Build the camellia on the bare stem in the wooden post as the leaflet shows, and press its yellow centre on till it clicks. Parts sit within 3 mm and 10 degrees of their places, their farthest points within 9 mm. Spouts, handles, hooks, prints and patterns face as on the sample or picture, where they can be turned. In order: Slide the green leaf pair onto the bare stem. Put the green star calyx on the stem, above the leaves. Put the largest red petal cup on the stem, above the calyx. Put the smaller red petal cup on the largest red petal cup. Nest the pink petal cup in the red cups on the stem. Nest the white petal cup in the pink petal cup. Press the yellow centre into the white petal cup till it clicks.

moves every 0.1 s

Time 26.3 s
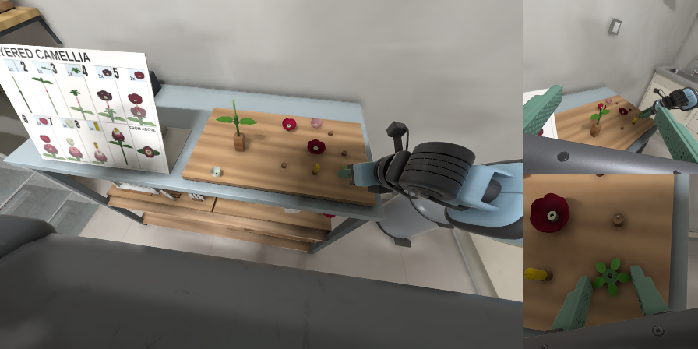C557 R561601319491584554599500515047e631563248 L419520311584507554554492416110e365581240

R500500500500500500497
hold
R500497500
R500491500
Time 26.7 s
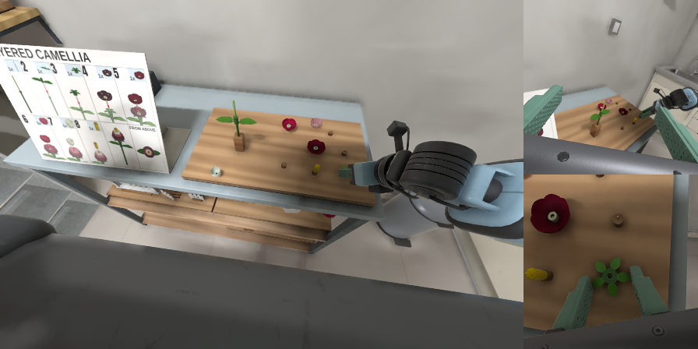C557 R561600319491584554599500515046e631563248 L419520311584507554554492416110e365581240

R498484501
R493476503e496490513
R483472505e490490523
R471473509e479494534
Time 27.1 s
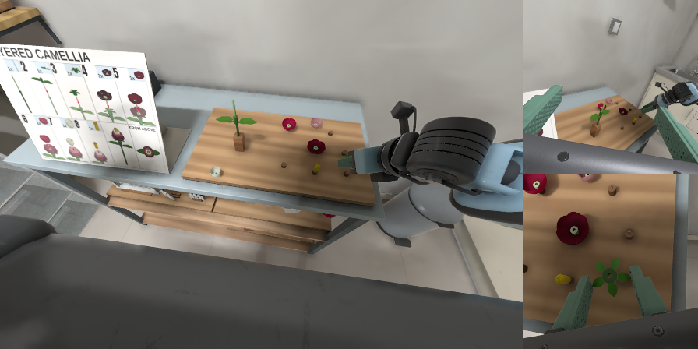C557 R555590320491583554599501515046e628559254 L419520311584507554554492416110e365581240

R462476513
R459477514500499499500
R459477514
R459476514
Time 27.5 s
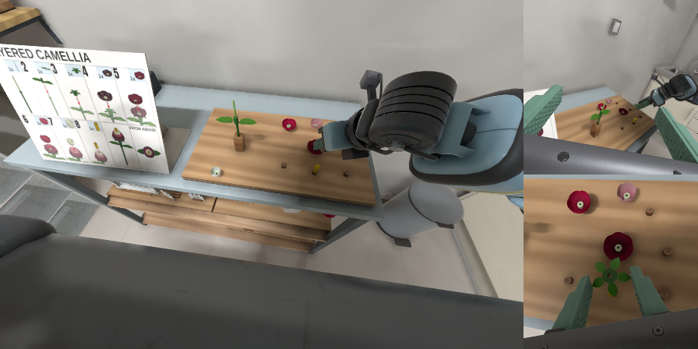C557 R537579326491584554599500516046e614558272 L419520311584507554554492416110e365581240

R459476514
R459477514501499500500
R459477513e463484525
R459478513e463481522
